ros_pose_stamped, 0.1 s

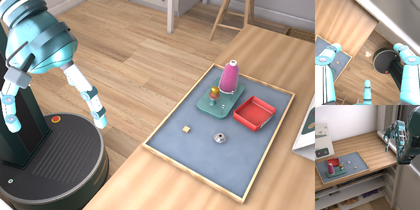R 487 -326 1034, 5 -8 -100, -98 20 -7, 142, tips 0 -79 153, 68 40 153, -68 40 153. Base. Camera 736 -591 1368, -20 67 -72, 96 28 -1
pose: {position: {x: 0.4870, y: -0.3264, z: 1.0342}, orientation: {x: 0.630, y: -0.775, z: 0.049, w: 0.005}}
gripper: {position: 0.1416}
thumb: {thumb_x: 0.0000, thumb_y: -0.0791, thumb_z: 0.1528}
index: {index_x: 0.0685, index_y: 0.0395, index_z: 0.1530}
middle: {middle_x: -0.0685, middle_y: 0.0395, middle_z: 0.1530}
base: {forward: 0.0000, left: 0.0000, turn_left: 0.000}

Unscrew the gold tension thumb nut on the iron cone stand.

pose: {position: {x: 0.4869, y: -0.2999, z: 1.0319}, orientation: {x: 0.668, y: -0.738, z: 0.092, w: -0.003}}
gripper: {position: 0.1226}
thumb: {thumb_x: 0.0000, thumb_y: -0.0696, thumb_z: 0.1528}
index: {index_x: 0.0589, index_y: 0.0345, index_z: 0.1529}
middle: {middle_x: -0.0589, middle_y: 0.0345, middle_z: 0.1529}
